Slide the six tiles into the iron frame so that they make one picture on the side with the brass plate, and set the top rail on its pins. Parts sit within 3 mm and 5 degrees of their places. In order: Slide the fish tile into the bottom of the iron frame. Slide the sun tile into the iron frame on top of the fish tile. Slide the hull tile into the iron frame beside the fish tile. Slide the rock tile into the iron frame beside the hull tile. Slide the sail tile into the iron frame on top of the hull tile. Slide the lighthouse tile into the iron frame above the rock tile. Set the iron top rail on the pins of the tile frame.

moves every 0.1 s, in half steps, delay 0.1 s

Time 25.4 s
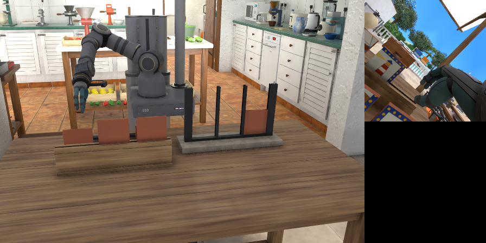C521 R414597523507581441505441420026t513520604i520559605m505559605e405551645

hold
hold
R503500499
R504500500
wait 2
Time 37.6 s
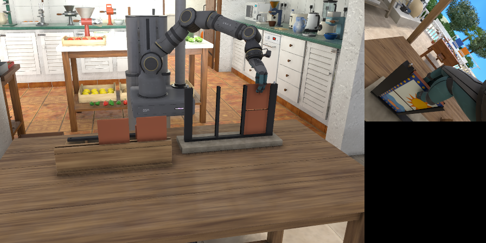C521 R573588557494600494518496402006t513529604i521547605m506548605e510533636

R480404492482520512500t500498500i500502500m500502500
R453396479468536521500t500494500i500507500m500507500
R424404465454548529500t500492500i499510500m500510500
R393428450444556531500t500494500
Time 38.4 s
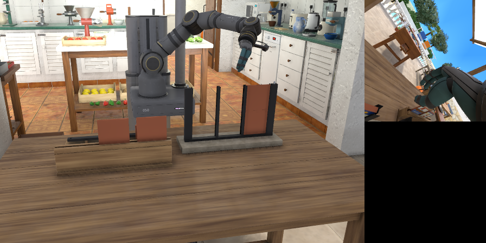C521 R547566544463584461485453413026t512520604i520558605m506559605e513536645

R345482424477514508500
R345482424491514505500
R348484423498514504500
R348482423502510501500
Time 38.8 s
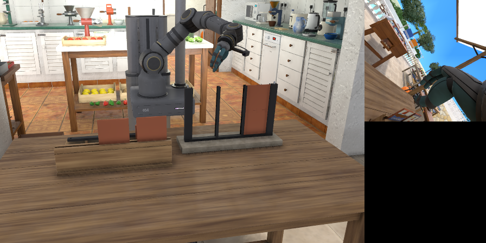C521 R526563534457579456482445419026t512520604i520559605m506559605e511534646

R348482423504506502500
R347482425507500503500
R349482426515496506500
R361484428525492508500
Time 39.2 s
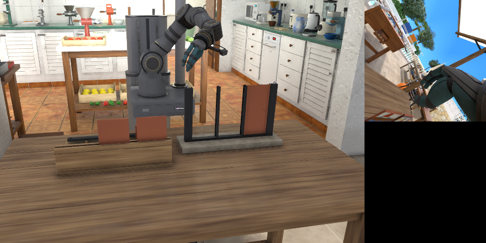C521 R502560522455579459480447418026t512520604i520559605m506559605e506529640

R377486435533492509500
R406488449536490508500
R434488465532492507500
R463490480
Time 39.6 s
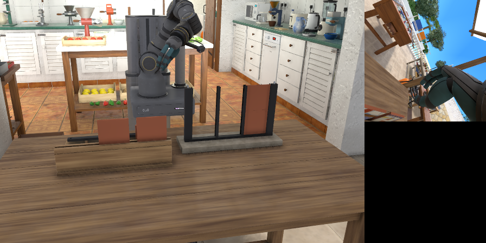C521 R482558512452584473486462408026t512520604i520559605m505559605e494523627

R482494491510496502500
hold
hold
hold
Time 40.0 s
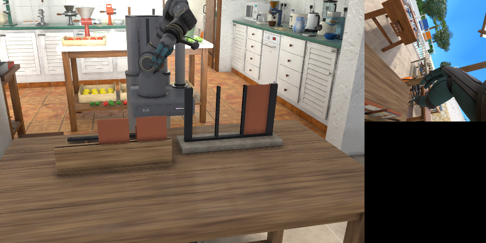C521 R480558511452584476488466407026t512520604i520559605m505559605e491522625

hold
hold
R500500500
R500502500
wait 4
R498508499e501510498
R498524499e501526498
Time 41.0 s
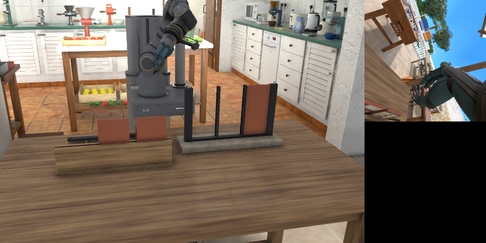C521 R480558511452584476488466407026t512520604i520559605m505559605e492522626

R498544499e503544499
R498560499e503556499
R498570499e504560500
R500566500e503560499
